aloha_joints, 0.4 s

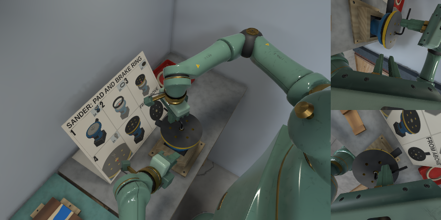R joints 86 39 -88 111 -131 109 152, 418 -151 1073, 0 0 -100, 90 -43 0, 0. L joints 28 26 -38 121 106 -86 -103, 330 -17 1090, -11 -87 -49, -5 -49 87, 15. Torso joints 437. Base. Camera 209 309 1810, 27 -53 -81, -85 -52 6
[0.494, 0.448, -0.660, 2.115, 1.842, -1.505, -1.796, 0.14, 1.501, 0.682, -1.534, 1.932, -2.287, 1.905, 2.654, 0.00, 0.437, 0.000, 0.000, 0.000]

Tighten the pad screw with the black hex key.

[0.494, 0.448, -0.659, 2.113, 1.844, -1.505, -1.799, 0.14, 1.465, 0.860, -1.520, 2.232, -2.321, 1.923, 2.765, 0.00, 0.437, 0.000, 0.000, 0.000]
